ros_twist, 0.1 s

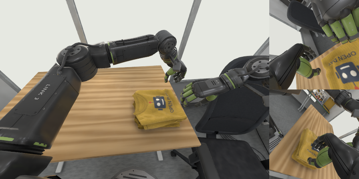R 402 -195 173, 7 16 -99, -14 98 15, 40, tips 15 19 124, 21 74 125, 4 74 125, -13 75 122, -28 77 109. L 537 -123 187, 14 12 -98, -30 95 8, 40, tips 15 -19 124, 21 -74 125, 4 -75 125, -13 -75 122, -27 -77 109. Base. Head 8 45. Camera 103 9 531, 70 10 -71, 14 -99 0

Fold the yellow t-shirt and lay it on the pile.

right_twist: {linear: {x: -0.012, y: -0.028, z: 0.085}, angular: {x: -0.18, y: -0.03, z: -0.34}}
right_gripper: {position: 0.040}
right_thumb: {thumb_x: 0.000, thumb_y: 0.000, thumb_z: 0.000}
right_index: {index_x: 0.000, index_y: 0.000, index_z: 0.000}
right_middle: {middle_x: 0.000, middle_y: 0.000, middle_z: 0.000}
right_ring: {ring_x: 0.000, ring_y: 0.000, ring_z: 0.000}
right_little: {little_x: 0.000, little_y: 0.000, little_z: 0.000}
left_twist: {linear: {x: -0.027, y: 0.134, z: 0.092}, angular: {x: -0.38, y: -0.20, z: 0.33}}
left_gripper: {position: 0.041}
left_thumb: {thumb_x: 0.000, thumb_y: 0.000, thumb_z: 0.000}
left_index: {index_x: 0.000, index_y: 0.000, index_z: 0.000}
left_middle: {middle_x: 0.000, middle_y: 0.000, middle_z: 0.000}
left_ring: {ring_x: 0.000, ring_y: 0.000, ring_z: 0.000}
left_little: {little_x: 0.000, little_y: 0.000, little_z: 0.000}
cmd_vel: {linear: {x: 0.000, y: 0.000}, angular: {z: 0.00}}
head: {pan: 0.00, tilt: 0.00}
